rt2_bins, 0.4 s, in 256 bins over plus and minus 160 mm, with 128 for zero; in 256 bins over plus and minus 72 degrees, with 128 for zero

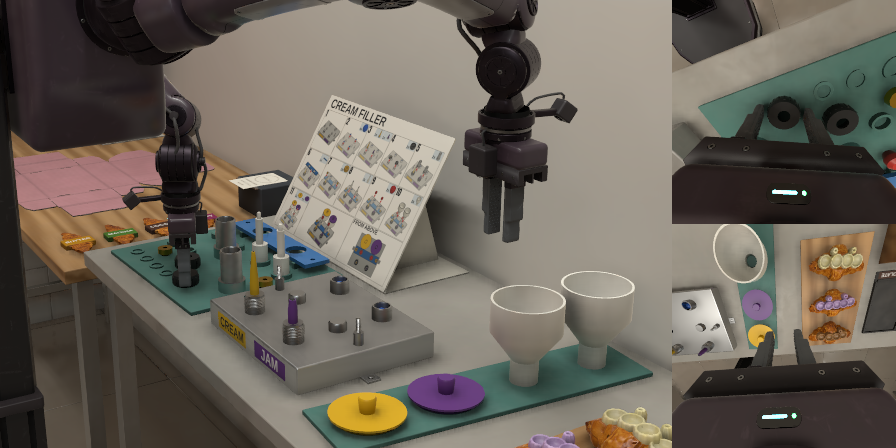R 475 -360 1145, 0 0 -100, 1 -100 0, 28. L 314 332 879, 0 0 -100, 38 93 0, 57. Base. Camera -366 -1400 1613, 47 82 -33, 87 -50 -1

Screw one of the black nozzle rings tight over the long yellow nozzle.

0 128 128 128 128 128 128 191 129 128 128 129 128 128 172 128 128 128
